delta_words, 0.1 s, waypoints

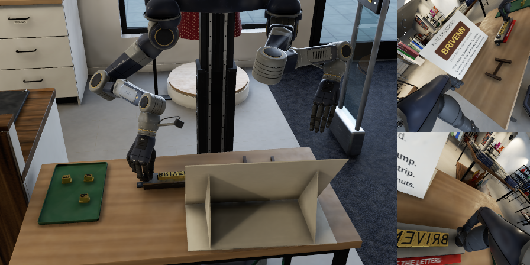R -173 884 1118, 1 100 -2, -31 -1 -95, 0, tips 28 50 116, 18 51 125, 6 50 123, -10 42 57, -22 41 52. L 401 765 1276, 0 100 0, 43 0 90, 96, tips 15 12 123, 21 -106 124, 4 -106 125, -13 -107 122, -28 -104 102. Base. Camera 927, 0 54 84, 100 1 0

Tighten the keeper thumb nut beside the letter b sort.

R right 3 away 6 tipaway 1 open 27t492472505i504521504m500517501r500499506l500499504 L up 1 away 2 tipaway 0 B500500499
